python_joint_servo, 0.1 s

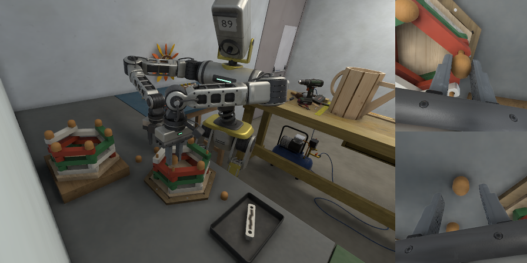R joints 94 47 -110 116 -96 73 -125, 380 -173 49, 0 0 -100, -26 97 0, 50. L joints 103 11 -106 62 107 -84 -56, 543 53 162, 0 0 -100, 97 -26 0, 26. Torso joints 432. Base. Camera 956 367 553, -76 -43 -48, -53 84 9
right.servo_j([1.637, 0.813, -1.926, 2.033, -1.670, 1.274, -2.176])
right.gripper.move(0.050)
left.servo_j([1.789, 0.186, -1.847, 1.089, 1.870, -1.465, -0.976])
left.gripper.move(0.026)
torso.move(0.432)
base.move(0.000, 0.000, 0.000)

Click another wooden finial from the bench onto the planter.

right.servo_j([1.579, 0.796, -1.950, 2.004, -1.730, 1.230, -2.167])
left.servo_j([1.759, 0.188, -1.853, 1.095, 1.848, -1.439, -0.971])
left.gripper.move(0.000)
